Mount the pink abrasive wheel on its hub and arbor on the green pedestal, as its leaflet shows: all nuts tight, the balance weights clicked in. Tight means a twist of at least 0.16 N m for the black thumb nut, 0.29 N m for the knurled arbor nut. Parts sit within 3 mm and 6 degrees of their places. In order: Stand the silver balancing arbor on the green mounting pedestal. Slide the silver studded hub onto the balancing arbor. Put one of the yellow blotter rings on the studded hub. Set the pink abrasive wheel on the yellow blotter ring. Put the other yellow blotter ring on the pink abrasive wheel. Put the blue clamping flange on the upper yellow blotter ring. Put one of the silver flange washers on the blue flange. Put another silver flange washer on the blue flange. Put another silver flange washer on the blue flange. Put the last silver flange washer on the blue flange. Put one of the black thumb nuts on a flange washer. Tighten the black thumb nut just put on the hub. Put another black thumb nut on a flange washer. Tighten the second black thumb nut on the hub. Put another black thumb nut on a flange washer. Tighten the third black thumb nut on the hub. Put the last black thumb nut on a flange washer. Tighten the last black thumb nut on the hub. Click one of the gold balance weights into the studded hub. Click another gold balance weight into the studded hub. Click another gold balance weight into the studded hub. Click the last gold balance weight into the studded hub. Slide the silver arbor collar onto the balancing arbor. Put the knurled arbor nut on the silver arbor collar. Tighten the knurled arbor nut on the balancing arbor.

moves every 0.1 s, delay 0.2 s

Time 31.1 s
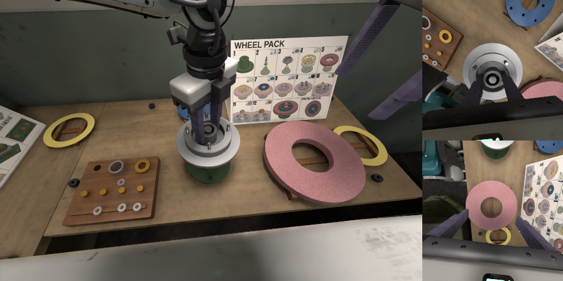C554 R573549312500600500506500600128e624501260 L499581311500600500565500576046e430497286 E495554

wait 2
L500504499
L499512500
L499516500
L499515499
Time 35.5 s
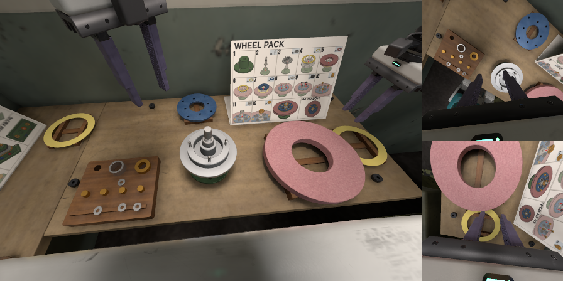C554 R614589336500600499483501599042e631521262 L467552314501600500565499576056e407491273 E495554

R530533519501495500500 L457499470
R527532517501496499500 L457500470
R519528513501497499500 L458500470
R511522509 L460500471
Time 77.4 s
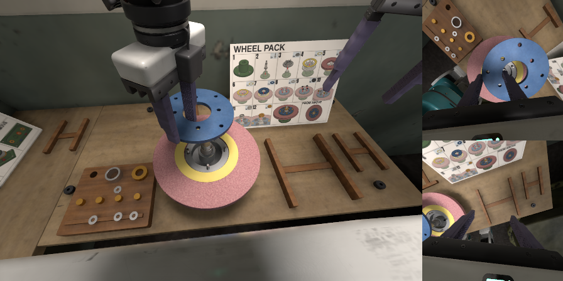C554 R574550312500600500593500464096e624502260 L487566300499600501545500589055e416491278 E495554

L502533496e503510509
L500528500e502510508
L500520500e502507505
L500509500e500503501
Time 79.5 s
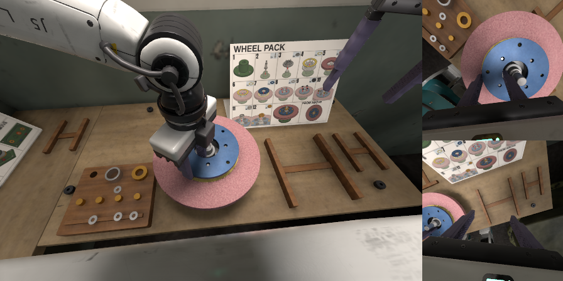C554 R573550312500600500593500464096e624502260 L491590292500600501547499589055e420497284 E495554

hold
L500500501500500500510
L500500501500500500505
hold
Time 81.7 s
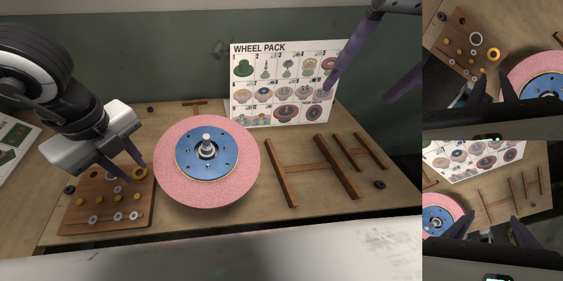C554 R573550312500600500593500464096e625502260 L451591288501600501558499582034e383507261 E495554

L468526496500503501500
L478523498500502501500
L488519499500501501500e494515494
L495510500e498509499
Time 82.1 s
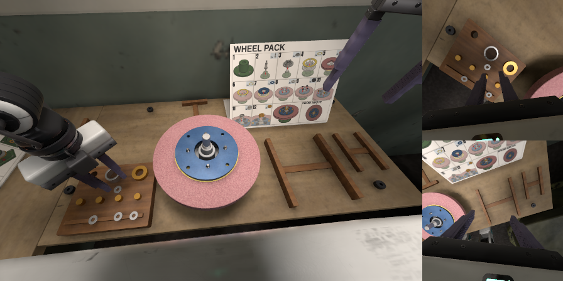C554 R573550312500600500593500464096e625502261 L435603286501600501562499578034e371518248 E495554

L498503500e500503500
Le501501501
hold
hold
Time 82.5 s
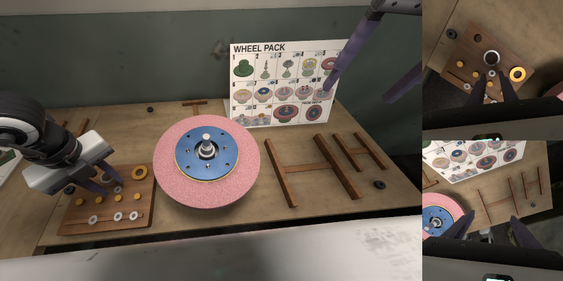C554 R574550312500600500593500464096e624502260 L431608285500600500563500578034e370522247 E495554

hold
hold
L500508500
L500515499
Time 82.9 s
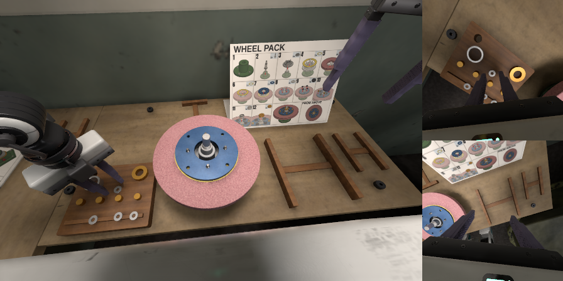C554 R573550312500600500593500464096e624502260 L431608286500600501563500578034e370523247 E495554

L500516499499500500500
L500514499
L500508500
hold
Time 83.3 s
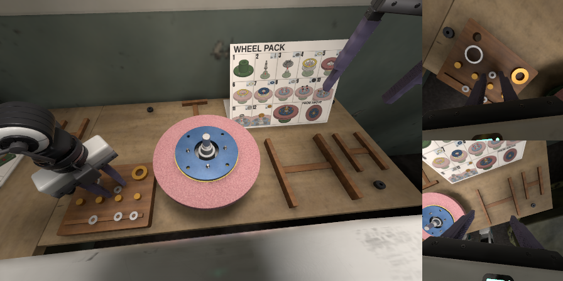C554 R573550312500600500593500464096e625502261 L431613285500600500563500578034e370524248 E495554

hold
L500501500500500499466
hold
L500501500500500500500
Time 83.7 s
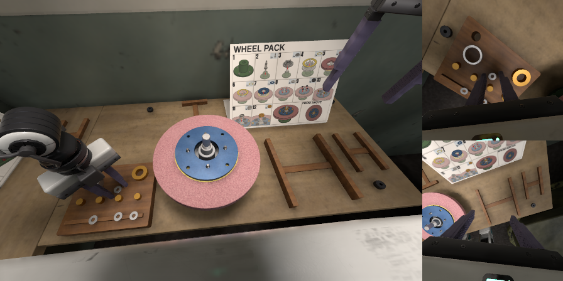C554 R573550312500600500593500464096e624502261 L431615285500600500563500578034e370525249 E495554

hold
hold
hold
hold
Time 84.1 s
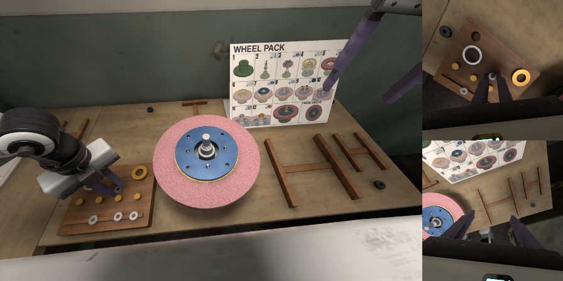C554 R573550312500600500593500464096e624502260 L431615285500600500563500578020e370525248 E495554

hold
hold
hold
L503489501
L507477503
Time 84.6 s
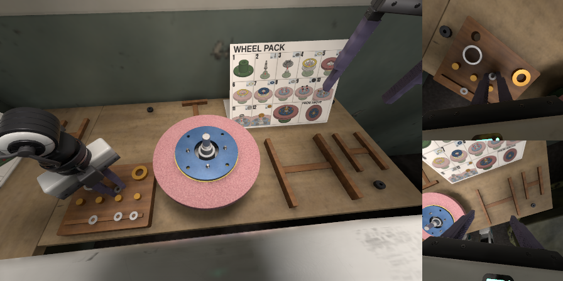C554 R573550312500600500593500464096e624502261 L431615285500600500563500578019e370525248 E495554

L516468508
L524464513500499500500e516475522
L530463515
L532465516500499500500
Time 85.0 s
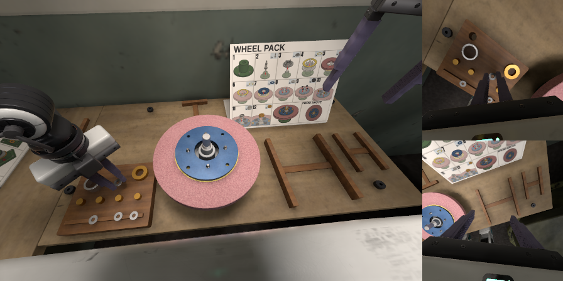C554 R573550312500600500593500464096e625502261 L437604288500600500563500578019e372521251 E495554

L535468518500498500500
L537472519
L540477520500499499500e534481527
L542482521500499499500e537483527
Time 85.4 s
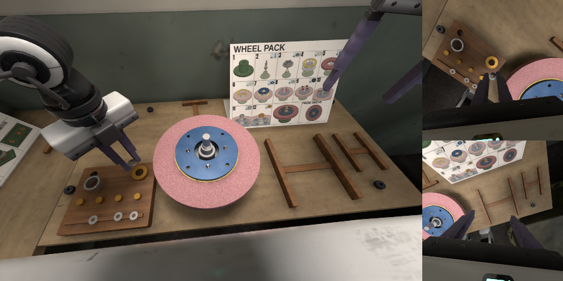C554 R573550312500600500593500464096e625502261 L452589296500600500561500579019e383510263 E495554

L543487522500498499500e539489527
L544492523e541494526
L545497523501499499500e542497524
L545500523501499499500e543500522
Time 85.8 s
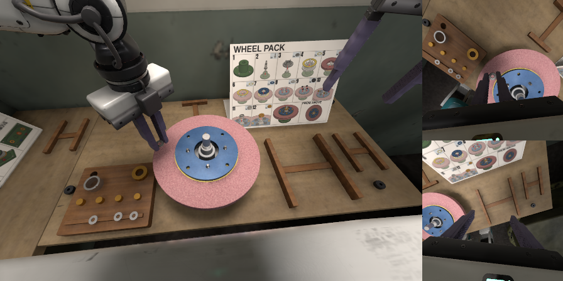C554 R573550312500600500593500464096e624502261 L470581305500600499559501581019e400503276 E495554

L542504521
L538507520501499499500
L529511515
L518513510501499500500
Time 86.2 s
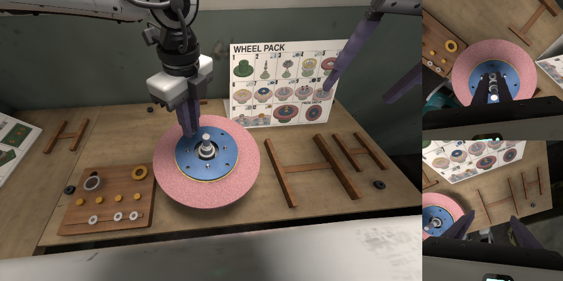C554 R573550312500600500593500464096e624502261 L490582315500600499558501581019e419503286 E495554

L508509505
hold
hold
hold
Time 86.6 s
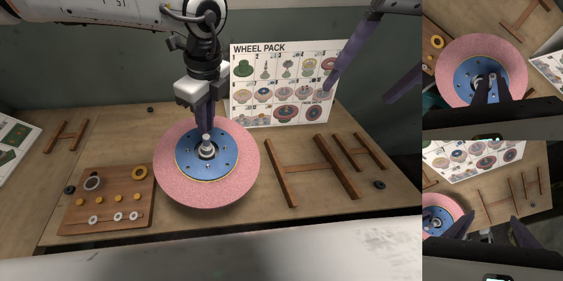C554 R573550312500600500593500464096e624502260 L497586318500600499557500582019e429506290 E495554

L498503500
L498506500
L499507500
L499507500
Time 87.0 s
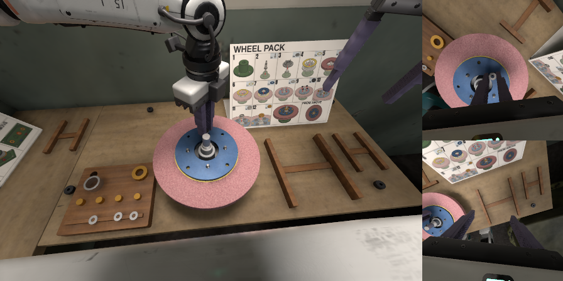C554 R573550312500600500593500464096e624502261 L496587318500600500557500582019e428506290 E495554

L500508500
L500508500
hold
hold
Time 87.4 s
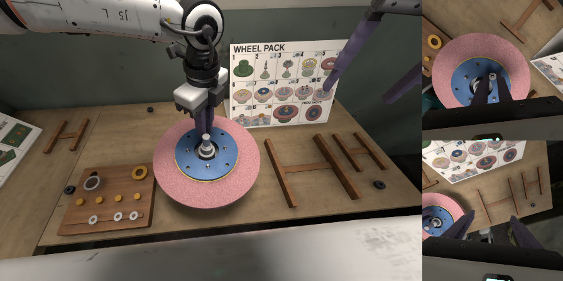C554 R573550312500600500593500464096e624502261 L496590318500600499557500582019e428508291 E495554

hold
L499500500500500500510
hold
hold
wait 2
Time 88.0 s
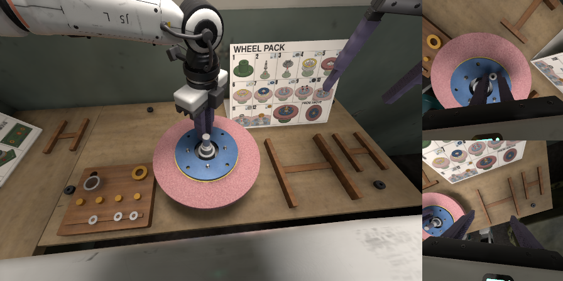C554 R573550312500600500593500464096e624502261 L496591318500600500557500582030e428508291 E495554

hold
L499489499500501500500
L495478495500502499505
L484477483499507499500
L474481471498512499500e467488485
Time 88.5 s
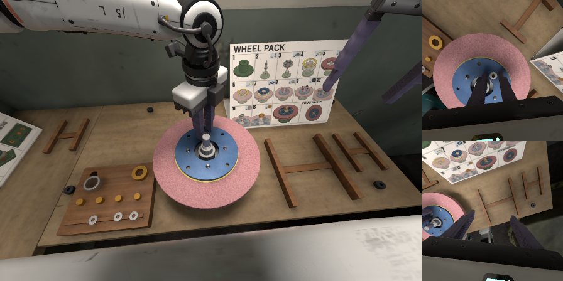C554 R573550312500600500593500464096e624502260 L496587318501600500558500581029e428507290 E495554

L467485465498514498500e460491481
L466489463497515498500e458497480
L465492462497515499500
L465495462497515499500
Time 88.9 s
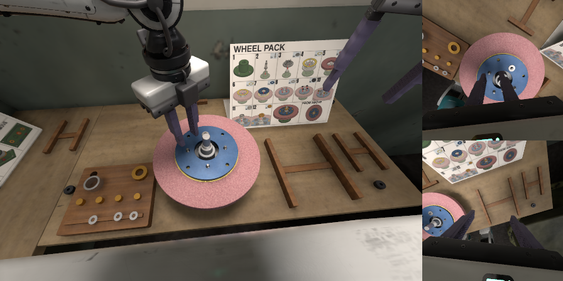C554 R573550312500600500593500464096e625502261 L484579305503600498572499570034e414502284 E495554

L465499462496516499500
L465504462496517499500
L466511463496518499500e466514476
L468520466496518499500e470517477
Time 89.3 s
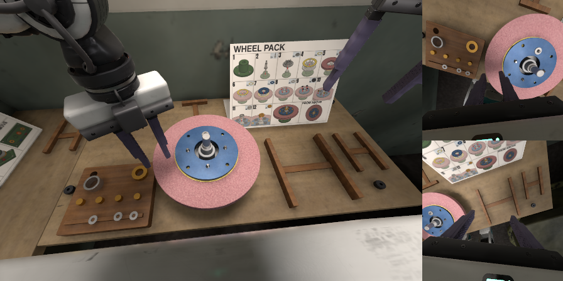C554 R573550312500600500593500464096e625502261 L469578288505600493586499551034e396505274 E495554

L473530470496517499500e476522482
L477537475496516500500e481525488
L481539480496514500500e486524492
L485538484497511500500e491522495
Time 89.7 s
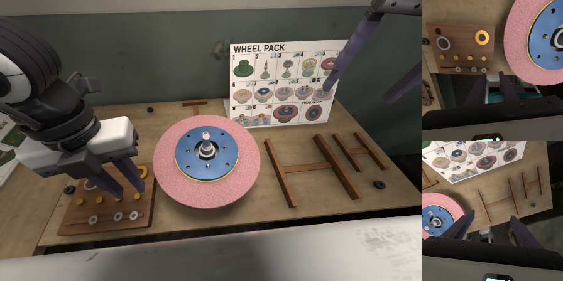C554 R574550312500600500593500464096e625502261 L455588274504599487597499526034e382513264 E495554

L490532489498508500500e495517498
L494524493499505500500e498511500
L498513497
hold
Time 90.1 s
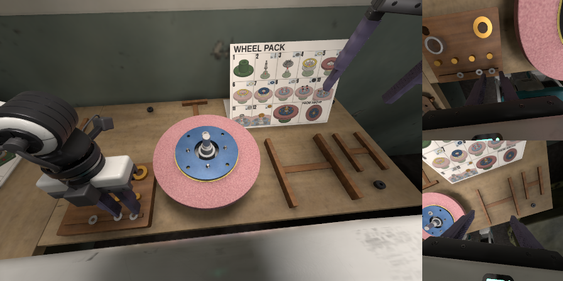C554 R573550312500600500593500464096e625502261 L450604268502598483599500511034e377523261 E495554

hold
hold
hold
L500507500
L500515500
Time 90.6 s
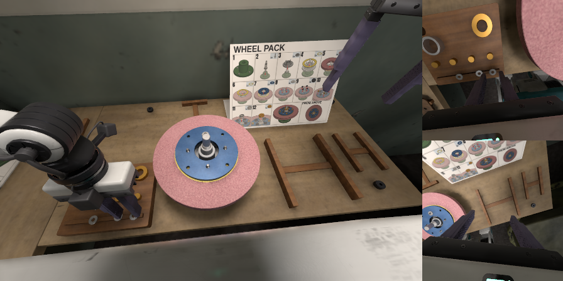C554 R573550312500600500593500464096e625502261 L449606267502598483600500510034e377524261 E495554

L501517499
L501514499
L500508500
hold
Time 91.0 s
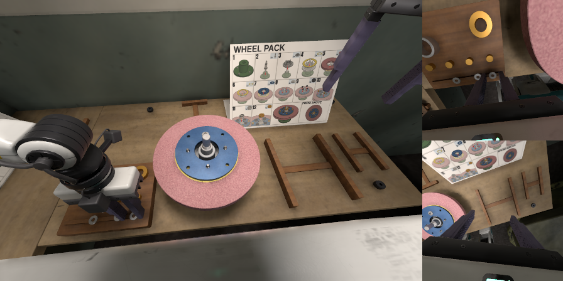C554 R573550312500600500593500464096e625502260 L449612267502598482600500510034e377527263 E495554

L500501500500500500466
hold
hold
hold
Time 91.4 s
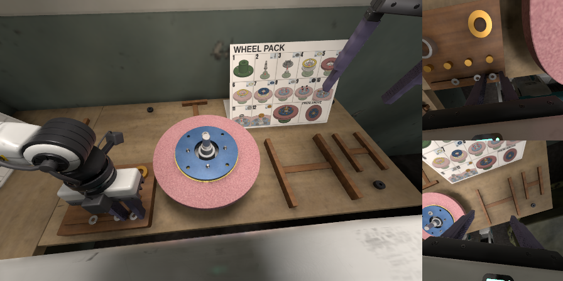C554 R573550312500600500593500464096e625502261 L449613267502598482600500510034e377528263 E495554

hold
hold
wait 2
L501491500
L504479502
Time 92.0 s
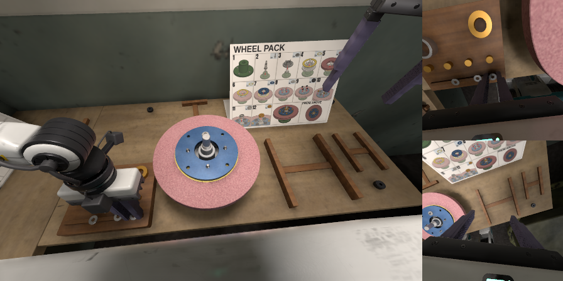C554 R573550312500600500593500464096e625502261 L449613267502598483600500510021e377528263 E495554

L512469506
L520464510
L525463513e522474519
L528464514500500500500
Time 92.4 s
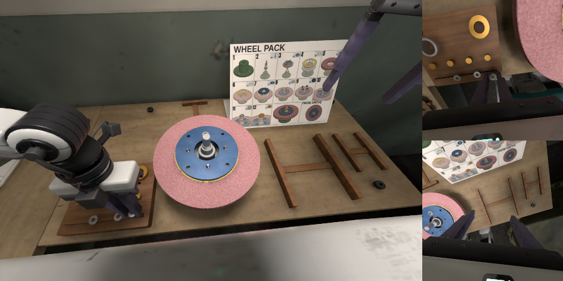C554 R573550312500600500593500464096e625502261 L452605269502599483599500510021e379524264 E495554

L531467515
L534471517
L537478519
L539485520e538488522
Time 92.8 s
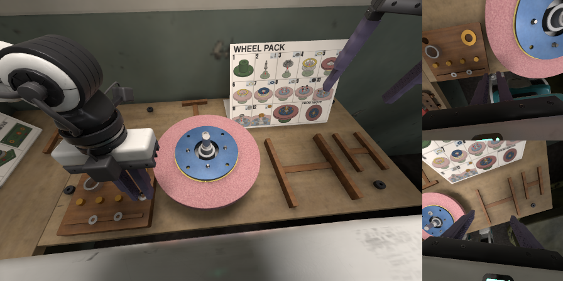C554 R573550312500600500593500464096e624502261 L464589275501599483600500510021e390513273 E495554

L541492521e540491521
L542497522e539496519
L540502521e538501517
L537506519e536504515
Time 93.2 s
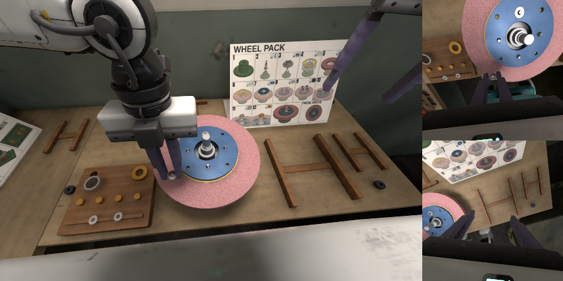C554 R573550312500600500593500464096e624502261 L482581284501598482600501510021e407508284 E495554

L527511514e526507511
L515514508e513507506
L506510504
hold
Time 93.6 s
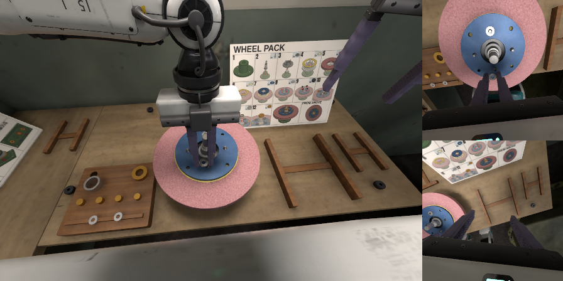C554 R573550312500600500593500464096e624502261 L497583292501598482600501510021e423509290 E495554

hold
hold
L499504500
L499508500499501500500
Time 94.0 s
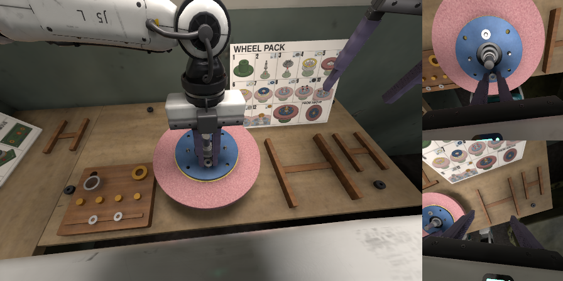C554 R573550312500600500593500464096e624502261 L499586293502599483600500510021e425510291 E495554

L499510500
L500510500500500500500
L500506499
hold
